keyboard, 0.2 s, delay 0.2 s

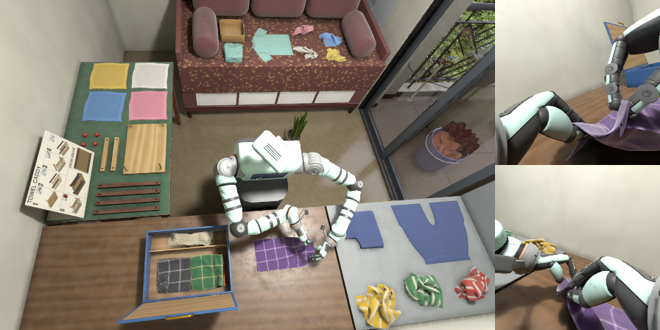R 472 1479 308, 58 79 -17, 7 -26 -96, 0, tips 12 34 104, 19 44 105, 3 44 105. L 492 1524 237, -67 72 -19, 18 41 90, 0, tips 12 -30 105, 14 -42 105, 4 -41 106. Base. Camera 1580, 8 89 45, 100 -9 0

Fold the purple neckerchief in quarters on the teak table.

R> a9 r3 w2 j1 L> a11 r13 s4 e4 l4
